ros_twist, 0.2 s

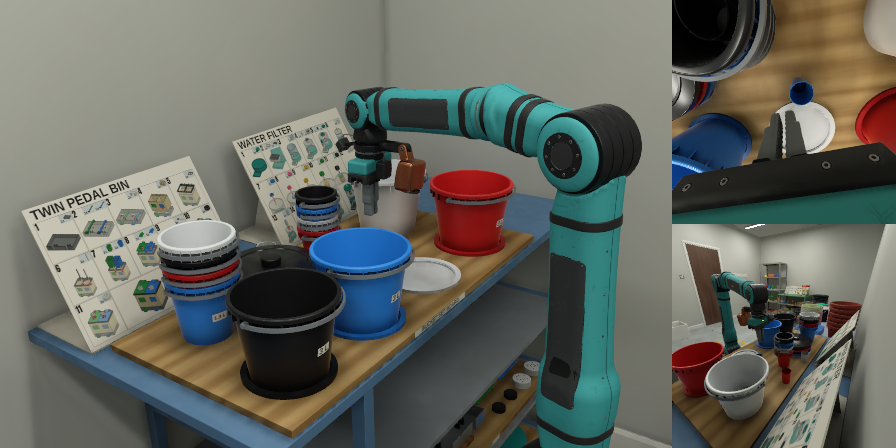R 590 -183 161, 0 2 -100, 5 -100 -2, 6. Camera -248 1043 722, 56 -74 -37, -80 -59 -4

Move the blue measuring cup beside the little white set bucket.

twist: {linear: {x: 0.006, y: -0.081, z: -0.084}, angular: {x: -0.01, y: -0.02, z: -0.10}}
gripper: {position: 0.008}
